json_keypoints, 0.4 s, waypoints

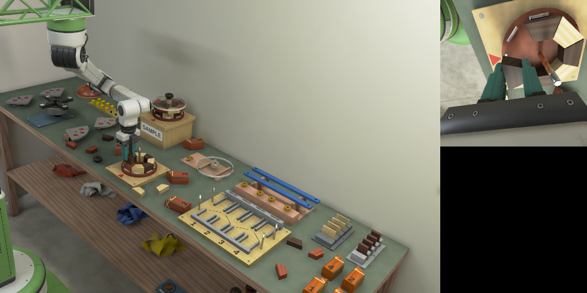R 502 -153 99, 0 0 -100, 100 5 0, 29. Base. Camera -528 -1588 1126, 66 58 -48, 70 -71 10
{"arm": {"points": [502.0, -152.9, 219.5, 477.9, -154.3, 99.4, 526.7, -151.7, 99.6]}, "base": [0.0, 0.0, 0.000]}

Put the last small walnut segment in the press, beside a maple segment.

{"arm": {"points": [502.0, -152.7, 204.1, 482.3, -153.9, 84.1, 522.2, -151.8, 84.1]}}
